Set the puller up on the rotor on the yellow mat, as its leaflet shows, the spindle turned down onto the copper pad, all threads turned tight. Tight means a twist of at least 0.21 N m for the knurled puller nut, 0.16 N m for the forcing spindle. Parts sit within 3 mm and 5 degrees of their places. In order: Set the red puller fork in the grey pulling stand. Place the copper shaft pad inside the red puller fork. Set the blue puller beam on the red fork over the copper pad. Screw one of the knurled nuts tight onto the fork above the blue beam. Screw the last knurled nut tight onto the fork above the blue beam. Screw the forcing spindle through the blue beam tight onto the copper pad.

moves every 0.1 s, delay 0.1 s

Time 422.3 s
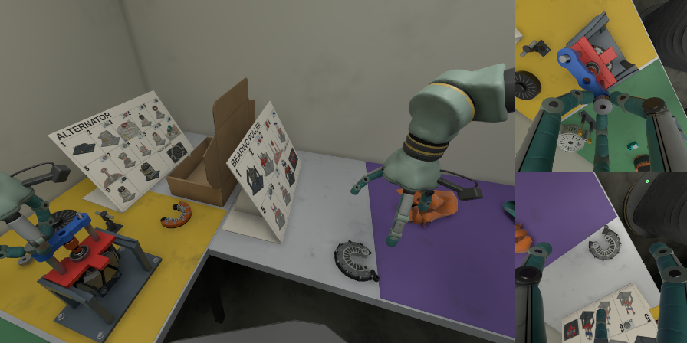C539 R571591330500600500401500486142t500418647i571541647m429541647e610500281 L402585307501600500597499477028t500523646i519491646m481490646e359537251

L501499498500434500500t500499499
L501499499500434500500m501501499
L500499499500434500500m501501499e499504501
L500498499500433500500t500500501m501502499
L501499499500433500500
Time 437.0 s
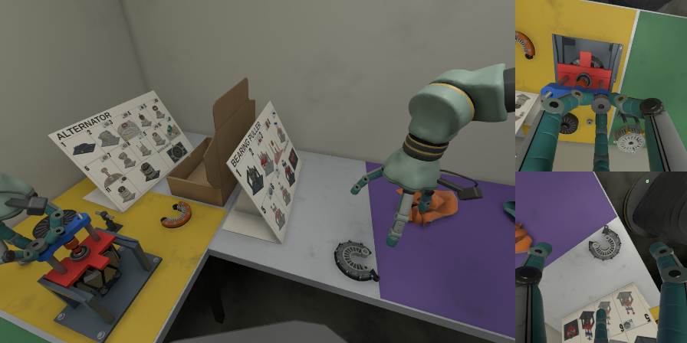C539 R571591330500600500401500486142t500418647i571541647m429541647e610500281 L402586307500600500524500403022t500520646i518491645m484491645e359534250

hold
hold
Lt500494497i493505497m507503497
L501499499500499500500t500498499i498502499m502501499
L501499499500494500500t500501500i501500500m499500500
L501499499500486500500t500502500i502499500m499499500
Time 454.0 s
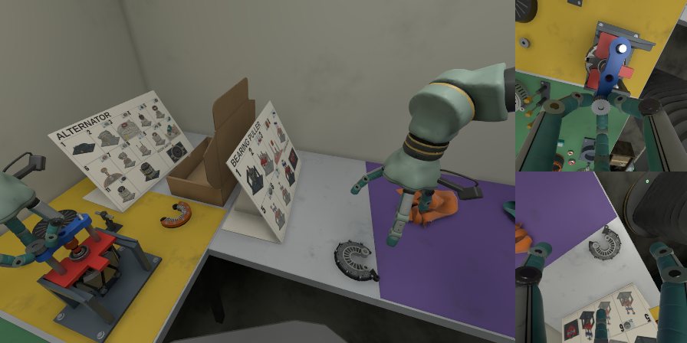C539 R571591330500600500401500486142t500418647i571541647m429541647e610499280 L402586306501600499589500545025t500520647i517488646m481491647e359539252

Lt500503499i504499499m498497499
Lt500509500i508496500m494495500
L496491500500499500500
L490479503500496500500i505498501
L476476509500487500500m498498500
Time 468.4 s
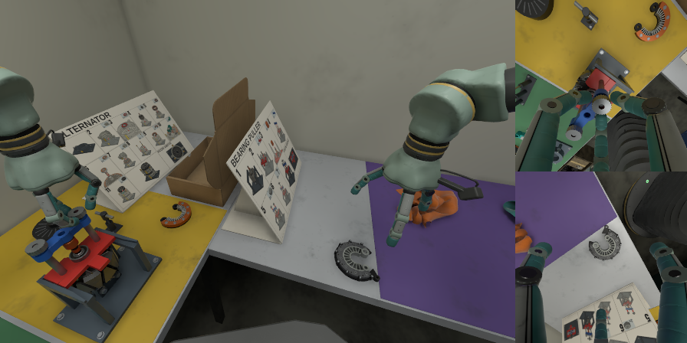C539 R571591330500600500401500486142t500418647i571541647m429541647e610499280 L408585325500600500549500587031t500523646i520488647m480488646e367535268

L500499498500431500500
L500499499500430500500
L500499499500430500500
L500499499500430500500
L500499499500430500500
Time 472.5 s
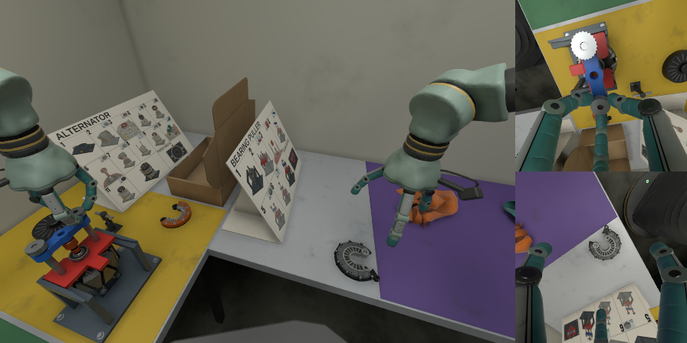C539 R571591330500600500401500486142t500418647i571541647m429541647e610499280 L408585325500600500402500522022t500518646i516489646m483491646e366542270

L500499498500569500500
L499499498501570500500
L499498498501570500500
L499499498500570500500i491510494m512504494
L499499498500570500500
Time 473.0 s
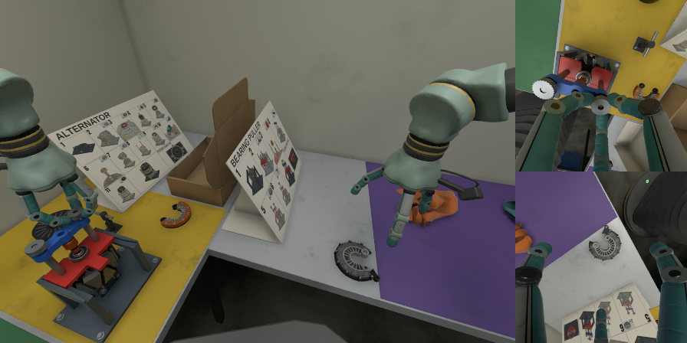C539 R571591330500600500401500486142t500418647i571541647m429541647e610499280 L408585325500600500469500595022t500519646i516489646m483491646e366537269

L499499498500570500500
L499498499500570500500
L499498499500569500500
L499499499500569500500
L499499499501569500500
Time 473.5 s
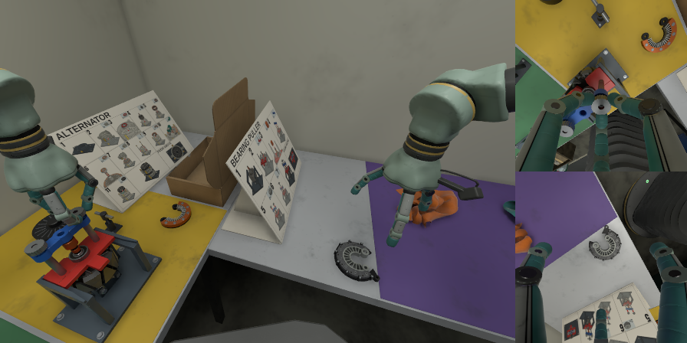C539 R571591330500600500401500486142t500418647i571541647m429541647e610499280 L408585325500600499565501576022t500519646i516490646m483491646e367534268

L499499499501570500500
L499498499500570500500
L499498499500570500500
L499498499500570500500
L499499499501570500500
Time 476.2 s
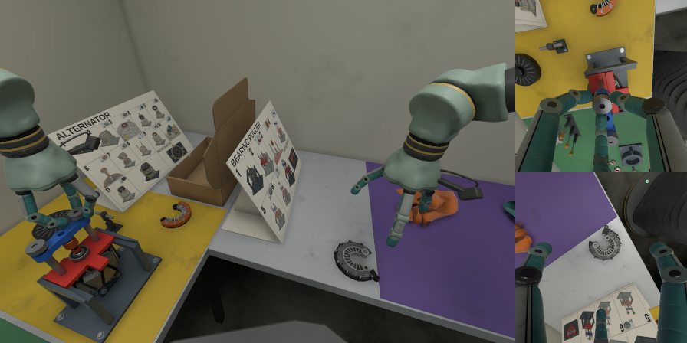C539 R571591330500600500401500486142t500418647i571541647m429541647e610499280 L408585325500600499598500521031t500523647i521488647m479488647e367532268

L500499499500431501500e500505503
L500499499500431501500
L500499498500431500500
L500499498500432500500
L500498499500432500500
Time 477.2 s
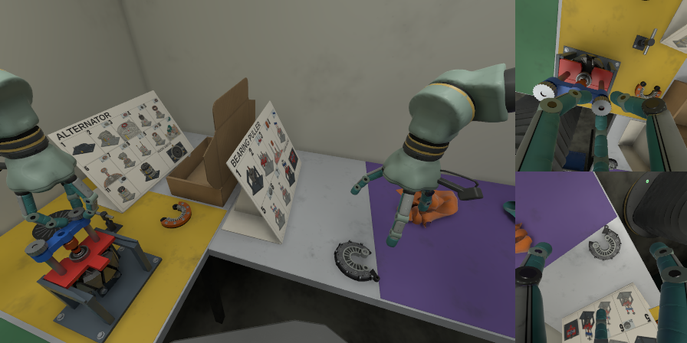C539 R571591330500600500401500486142t500418647i571541647m429541647e610499280 L407585325501600500437500578031t500523647i521488647m479488647e366539269

L501499499500431500500
L501498499500432500500
L501499499500432500500
L500499499500432500500
L500499499500431500500
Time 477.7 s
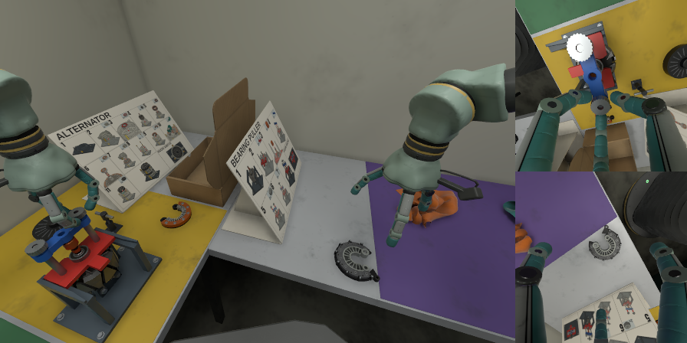C539 R571591330500600500401500486142t500418647i571541647m429541647e610499280 L408585325500600500401500487031t500523647i521488647m479488647e366544270

L500499499500431500500
L500499499500431500500
L500499499500431500500
L500499499500435500500
L501499499500454500500
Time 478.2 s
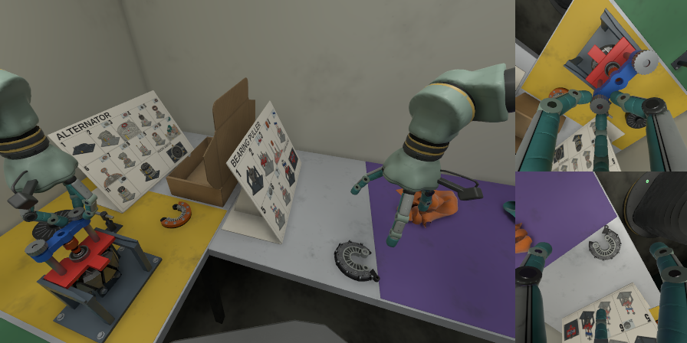C539 R571591330500600500401500486142t500418647i571541647m429541647e610499280 L407585325500600500459500409031t500523647i521488647m479488647e367549272

L501499498500476500500
hold
hold
hold
L500498499t500496500i496502500m504502500
L500498500500502500500t500495500i495502500m505503500
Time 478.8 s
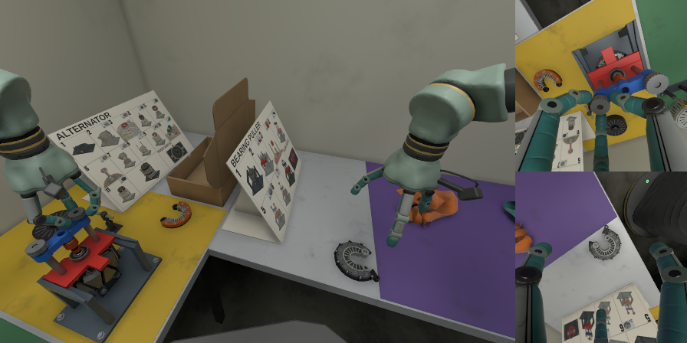C539 R571591330500600500401500486142t500418647i571541647m429541647e610499280 L408585325500600500479500402031t500523647i521488647m480488647e367550273

L500498500500506500500t500495500i495502500m505503500
L500499499500514500500t500499499i497502498m502501498
L500499499500532500500t500496497i493504496m506503496
L500499499500551500500t500494497i491505495m508504496
L500498499500564500500
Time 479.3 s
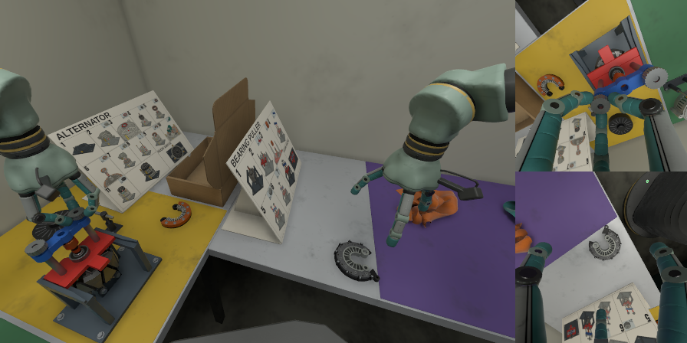C539 R571591330500600500401500486142t500418647i571541647m429541647e610499280 L408585325500600500457500410023t500520646i517489646m483491646e367548272

L500498499500568500500m507503497
L500498498500569500500t500494497i491507495m508503496
L500498498500569500500t500493497i490508495m510504495
L500498498500569500500t500492497m511505495
L500498498500569500500i490509494
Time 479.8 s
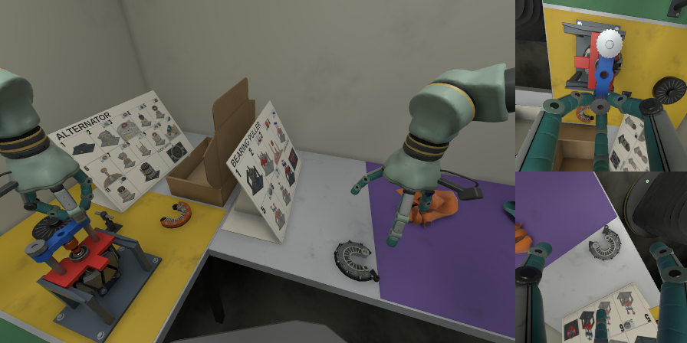C539 R571591330500600500401500486142t500418647i571541647m429541647e610499280 L408585325500600500401500488022t500519646i517489646m483491646e366543270

L499498498500569500500
L499498498500569500500m512505495
L499498499500569500500
L499498499500569500500
L499498498500569500500
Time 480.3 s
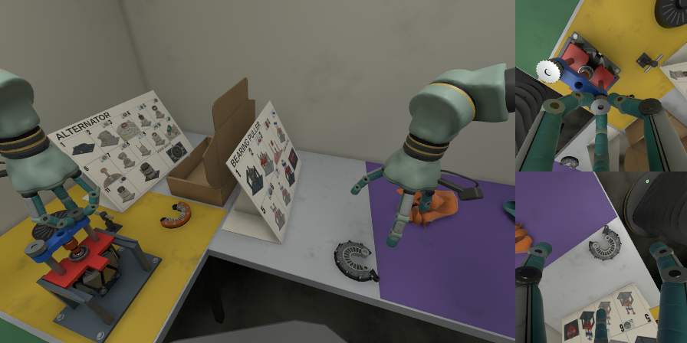C539 R571591330500600500401500486142t500418647i571541647m429541647e610499280 L408585325500600500438500578022t500519646i517490646m483491646e366538269

L499498498500569500500
L499498498500569500500
L499498499500569500500
L499498499500569500500
L499498499500570500500
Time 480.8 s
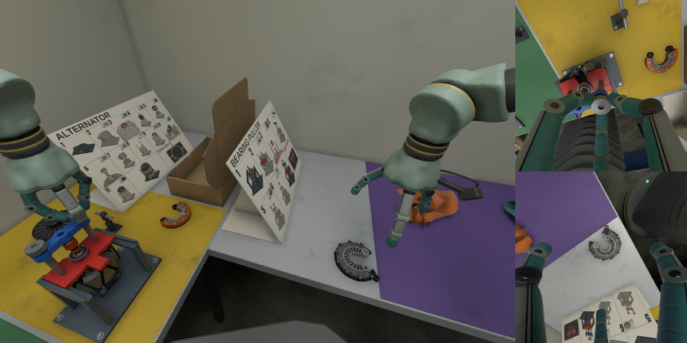C539 R571591330500600500401500486142t500418647i571541647m429541647e610499280 L408585325500600499534501594022t500519646i517490646m483491646e367535268

L499498499501570500500
L499498499501569500500t500491496i491508495m512504494
L499498499501569500500
L499498499500569500500
L499498500500570500500
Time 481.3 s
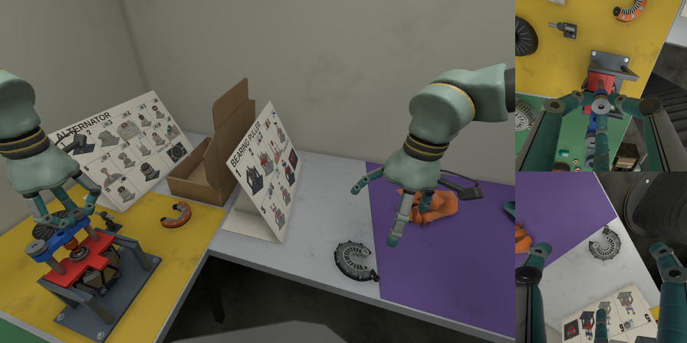C539 R571591330500600500401500486142t500418647i571541647m429541647e610499280 L408586325500600500598500519022t500520646i517491646m484491646e367531267

L499498500500569500500
L499498500501569500500
L500498499501569500500m510504496
L500498499501570500500
L500498499500566500500
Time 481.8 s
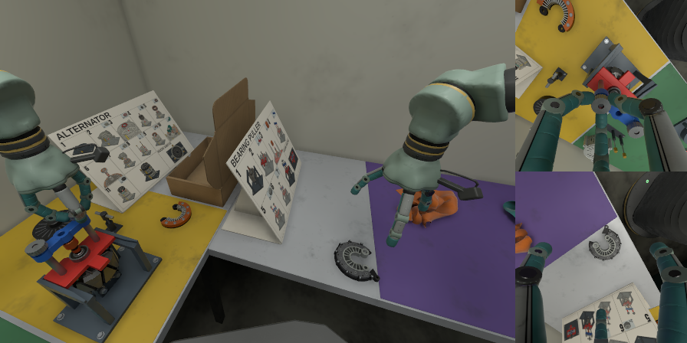C539 R571591330500600500401500486142t500418647i571541647m429541647e610499280 L408586325500600500568500426022t500519646i518491646m484491646e368529266

L500498499500547500500
hold
Lt500492497i491506496m508504497
Lt500494497i493505497m506503497
hold
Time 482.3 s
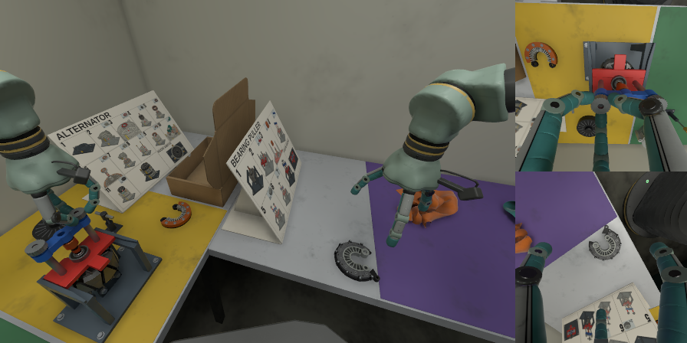C539 R571591330500600500401500486142t500418647i571541647m429541647e610499280 L408586325500600500523500403023t500520646i518491647m484491646e368528266

Lt500495498i495504498m505502498
Lt500498499i498501499m502501499
L500498499500499500500t500501500i501500500m499500500
L500498499500494500500t500502500i502499500m498499500
L500499499500486500500t500503500i502499500m498498500
L500499499500468500500m498499500
L500499499500451500500t500501500m498499500
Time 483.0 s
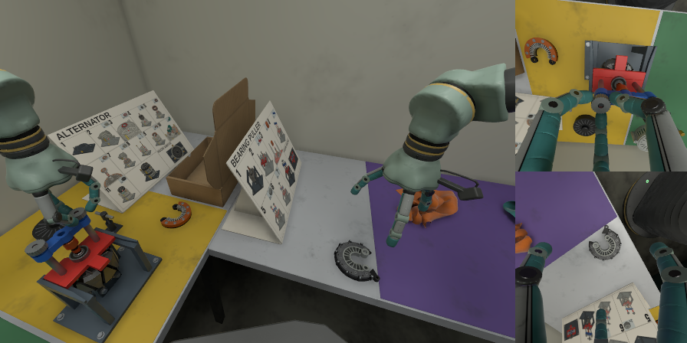C539 R571591330500600500401500486142t500418647i571541647m429541647e610499280 L408585325500600500537500407029t500523646i521489647m482489646e368528266

L500499499500438500500i500499500m498499500
L500499498500434500500
L501499498500432500500t500501500
L501499499500432500500
L501499499500432500500
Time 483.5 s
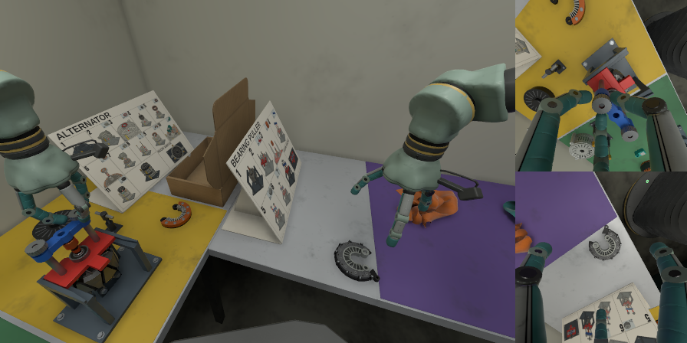C539 R571591330500600500401500486142t500418647i571541647m429541647e610500280 L408585325500600500597500476031t500524646i521489647m480488646e368531267

L500499499500432500500
L500498499500432500500
L500499499500432500500
L500499499500433500500
L500499499500433500500
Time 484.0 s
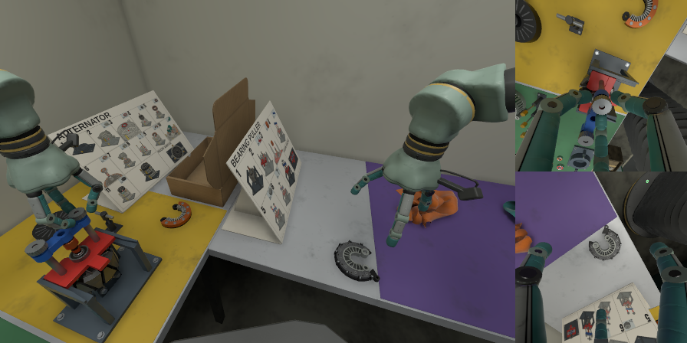C539 R571591330500600500401500486142t500418647i571541647m429541647e610499280 L408585325500600500572500569031t500524646i521489647m480488646e367534268

L500499498500433500500
L500499498499432500500e501505504
L500499498499432500500
L500498499500432500500
L501499499500432500500
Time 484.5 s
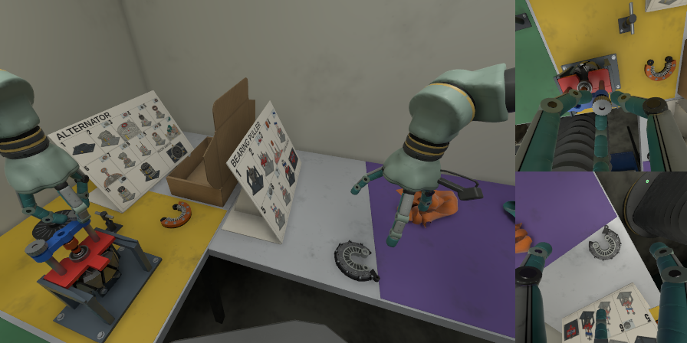C539 R571591330500600500401500486142t500418647i571541647m429541647e610499280 L408585325501600500481501598031t500524646i521489647m480488646e367537269

L500499499500432500500
L500499499500432500500
L500499499500432500500
L501499499500432500500
L500499499500433500500
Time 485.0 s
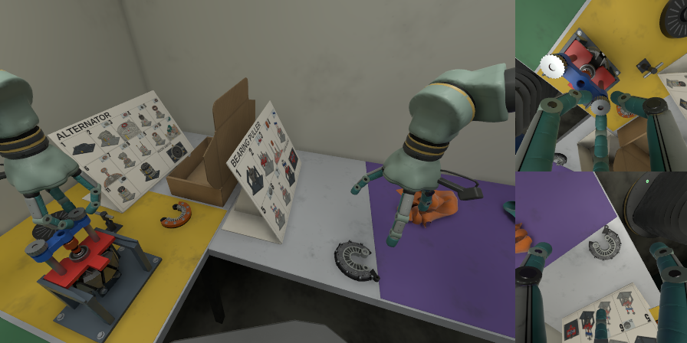C539 R571591330500600500401500486142t500418647i571541647m429541647e610499280 L408585325501600500407501536031t500524646i521489647m480488646e366541269

L500499499500433500500
L500499499500433500500
L500498499500432500500
L501499499500432500500
L501498499500432500500
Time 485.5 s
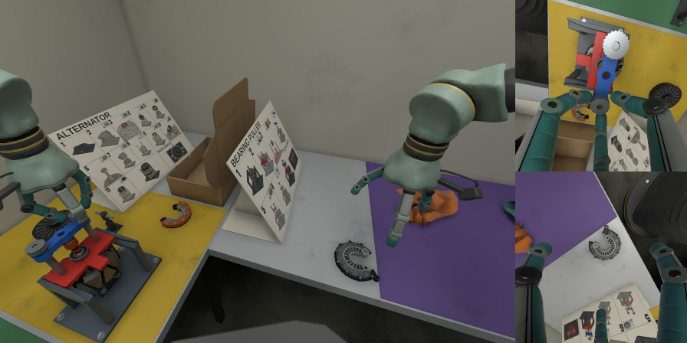C539 R571591330500600500401500486142t500418647i571541647m429541647e610499280 L408585325500600501419500441031t500524646i521489647m480488646e366546271

L501499498500436500500
L500499498500455500500
L500499498500476500500
L500499499
hold
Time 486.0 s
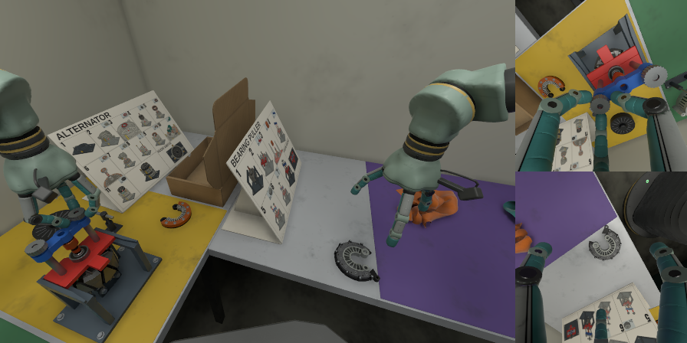C539 R571591330500600500401500486142t500418647i571541647m429541647e610499280 L408585325500600500467500405031t500524646i521489647m480488646e367549272

hold
Lt500497500i495502499m503502500
L500499499500502500500t500496500m504502500
L500498499500506500500t500496500i495502499
L500498499500514500500t500496500i500499500m504502500
L500498499500532500500t500499500i497502499m502501499
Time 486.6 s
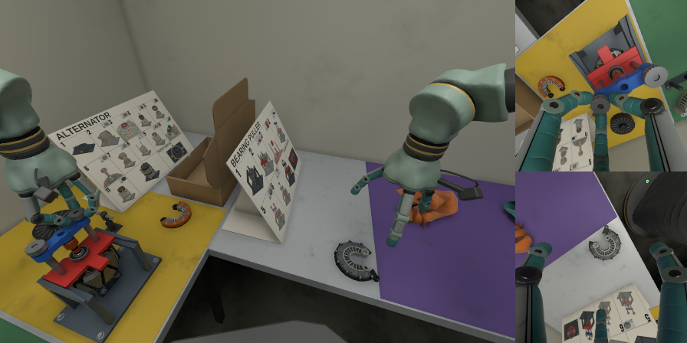C539 R571591330500600500401500486142t500418647i571541647m429541647e610499280 L408585325500600500464500407025t500521646i518489647m483490647e367549272

L500499499500550500500t500496498i492505497m506503497
L500499499500563500500t500494497i490507495m508504496
L500499498500567500500
L500499498500568500500t500494497i490508495m509504496
L500499498500568500500t500493497i490509494m511504495
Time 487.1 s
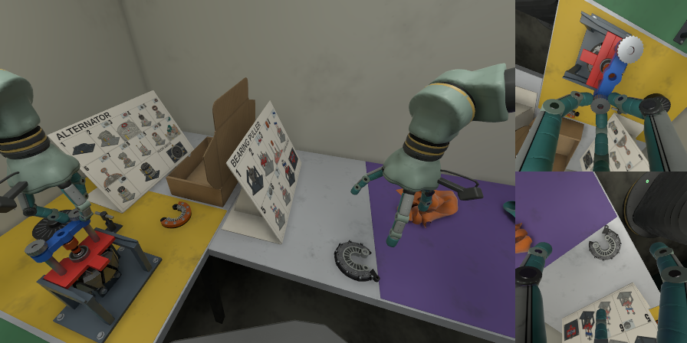C539 R571591330500600500401500486142t500418647i571541647m429541647e610499280 L408585325500600500409500459023t500519646i517489646m483491646e366544270

L500498498500568500500t500492497i489509494m512505495
L499498498500568500500i489509494m512505494
L499498498500568500500
L499498498500568500500
L499499498500568500500
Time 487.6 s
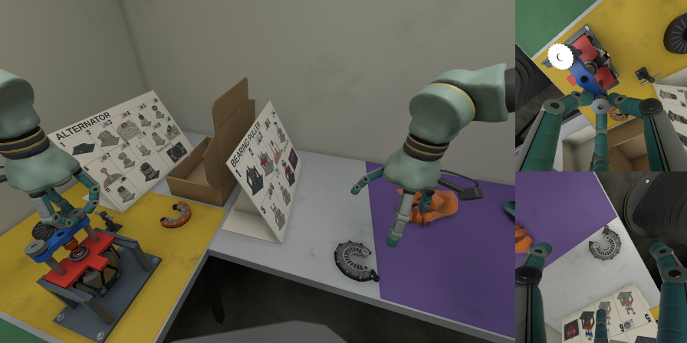C539 R571591330500600500401500486142t500418647i571541647m429541647e610499280 L408586325500600500416500555022t500519646i517489646m483491646e366540269

L499499498500568500500
L499499499500568500500
L499498499500568500500
L499498499500568500500
L499499499501568500500t500492496i490509494m513504494
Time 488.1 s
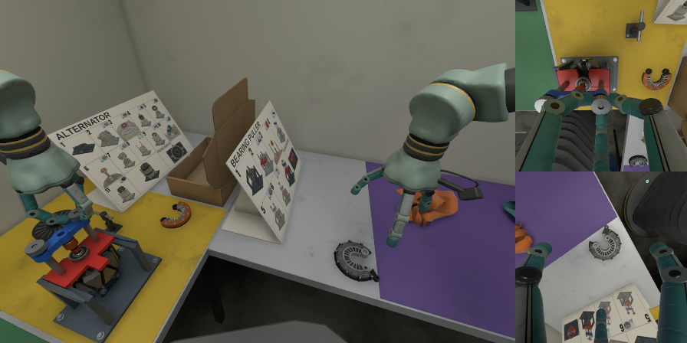C539 R571591330500600500401500486142t500418647i571541647m429541647e610499280 L408586325500600499502501600022t500519646i516490646m483491646e367536268

L499499499501568500500
L499499499501568500500
L498498499500568500500
L499498499500568500500
L499498500500568500500
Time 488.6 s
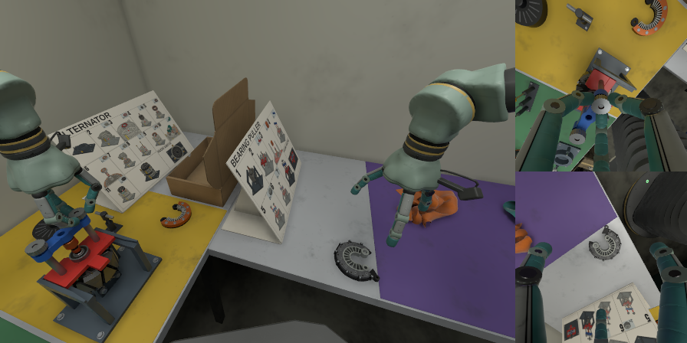C539 R571591330500600500401500486142t500418647i571541647m429541647e610500280 L408586325500600500585500552022t500520646i517491646m484491646e367532268

L499498500500568500500
L499498500501568500500
L500498499501568500500
L500499499501568500500
L500498499500568500500i489507495m511503495
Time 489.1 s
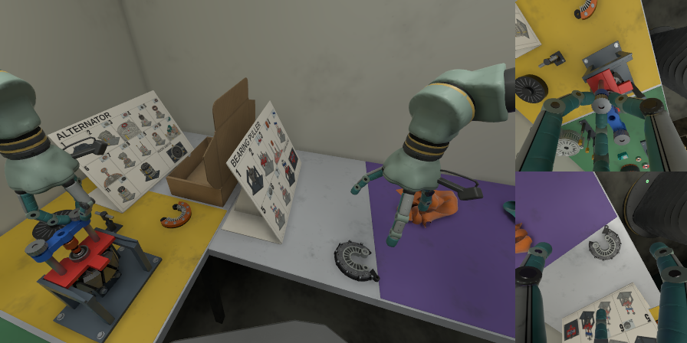C539 R571591330500600500401500486142t500418647i571541647m429541647e610499280 L408586325500600500590500456022t500520646i518491646m484491646e368529267

L500498500500568500500
L500498499500565500500
L500498499500546500500
hold
L500499499500507500500t500493497i489506495m508504497
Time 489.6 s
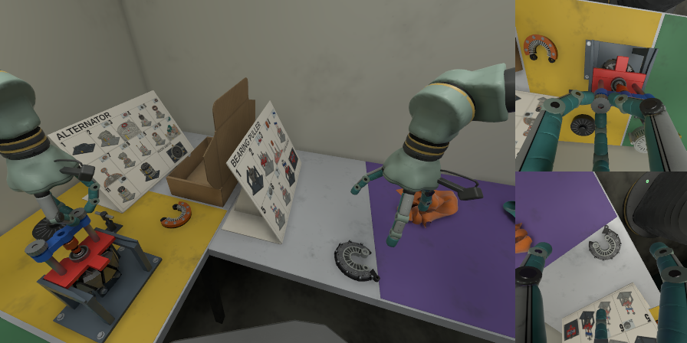C539 R571591330500600500401500486142t500418647i571541647m429541647e610499280 L408586325500600500523500403023t500520646i518491646m485491646e368527266

Lt500494498i491505496m506503498
hold
Lt500496498i493504497m505502498
Lt500498499i498501499m502501499
L500498499500499500500t500501500i501500500m499500500
L500498499500494500500t500502500i502499500m498499500
L501498499500486500500t500502500
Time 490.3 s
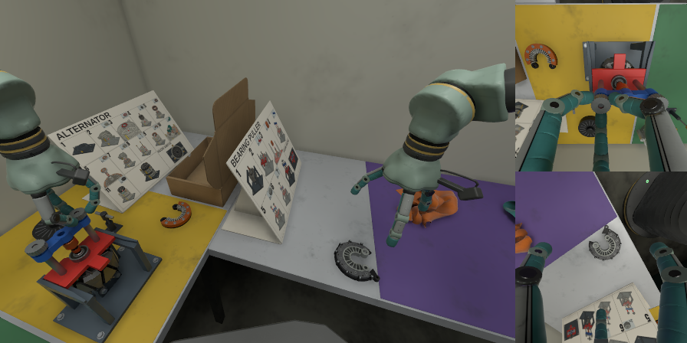C539 R571591330500600500401500486142t500418647i571541647m429541647e610500280 L407586325500600500521500402026t500521646i519490647m483490646e368527266

L501498499500468500500
L500499498500450500500i501499500m498499500
L500499498500438500500m498498500
L500499498500433500500m498499500
L500498499500432500500i500499500
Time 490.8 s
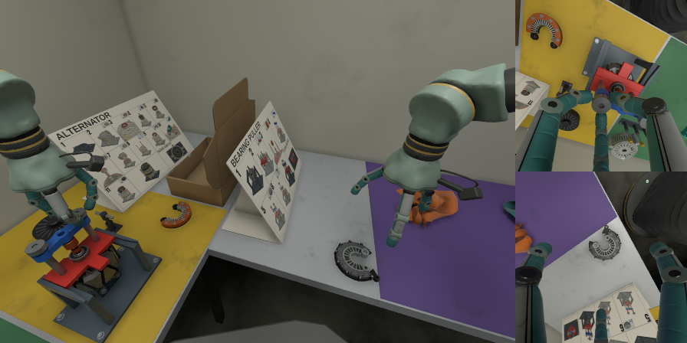C539 R571591330500600500401500486142t500418647i571541647m429541647e610499280 L408586325500600500572500431030t500523646i521489647m481489646e368529267

L500498499500432500500t500501500
L500498499500432500500
L501499499500432500500
L500499499500432500500
L500499499500432500500
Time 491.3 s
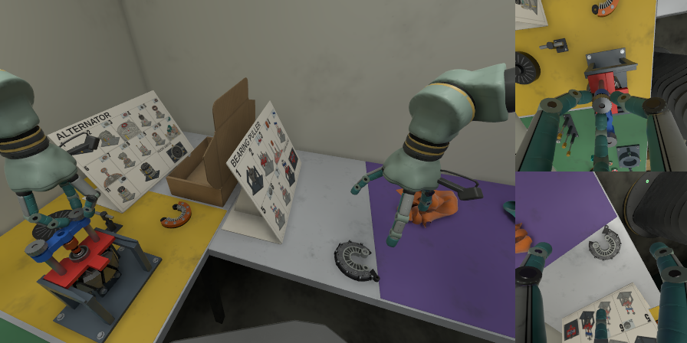C539 R571591330500600500401500486142t500418647i571541647m429541647e610499280 L408585325500600500597500524031t500524646i521488647m480489646e367533267

L500499499500432500500m499499500
L500499499500432500500
L500499498499432500500e501505504
L500499498499432500500
L501499499500432500500
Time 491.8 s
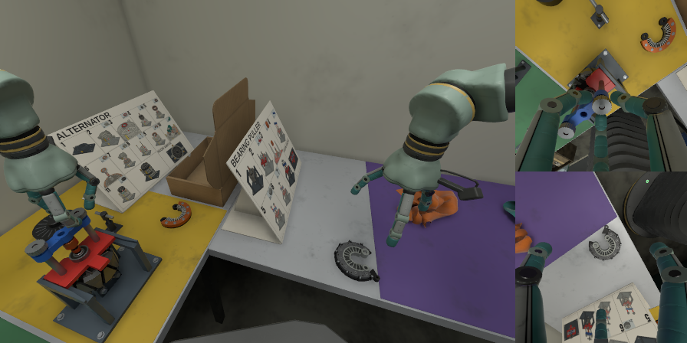C539 R571591330500600500401500486142t500418647i571541647m429541647e610500280 L407585325501600500531500595032t500524646i521488647m479488646e367535268

L501499499500432500500
L500499499500432500500
L500499499500432500500
L500499499500432500500
L500499499500432500500
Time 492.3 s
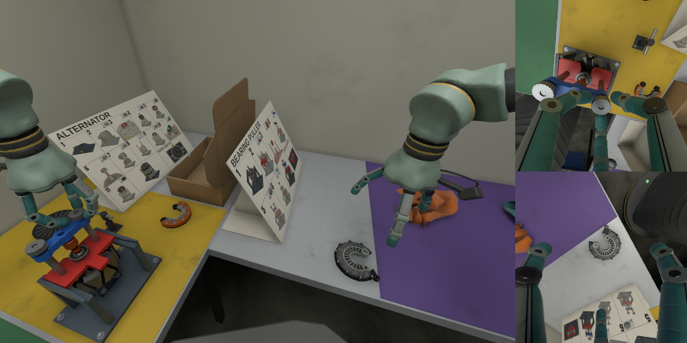C539 R571591330500600500401500486142t500418647i571541647m429541647e610499280 L408585325501600500437500577032t500524646i521488647m479488646e366539269

L500499499500432500500
L500498499499432500500
L501499498499432500500
L501498499500432500500
L500499499500432500500
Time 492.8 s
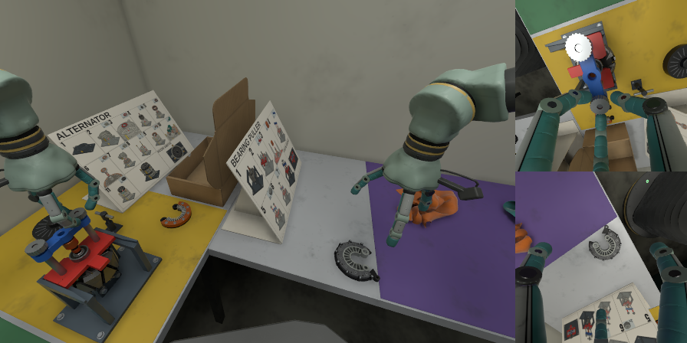C539 R571591330500600500401500486142t500418647i571541647m429541647e610499280 L408585325500600500401500488032t500524646i521488647m479488646e366544270

L500499499500432500500
L500499499500432500500
L501499499500436500500
L501499499500454500500
hold
